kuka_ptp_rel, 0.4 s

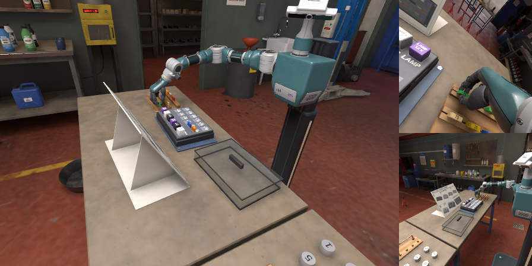R joints 82 70 -88 86 75 -50 21, 611 -397 35, -1 0 -100, 100 0 -1, 7, tips 15 33 124, 24 55 126, 7 56 125, -10 40 66, -22 39 60. Torso joints 638. Base. Camera 940 694 545, -41 -74 -53, -89 46 5

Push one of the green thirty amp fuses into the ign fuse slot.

PTP_REL {A1 0.40, A2 0.13, A3 0.28, A4 0.20, A5 0.18, A6 -0.65, A7 -0.12}
GRIP(0.0)
SET_thumb({thumb_x 0.6, thumb_y 8.6, thumb_z -2.4})
SET_index({index_x -1.7, index_y -3.2, index_z -0.9})
SET_middle({middle_x -0.8, middle_y -2.6, middle_z -1.4})
SET_ring({ring_x 0.0, ring_y 0.1, ring_z -1.4})
SET_little({little_x 0.9, little_y 0.0, little_z -2.1})
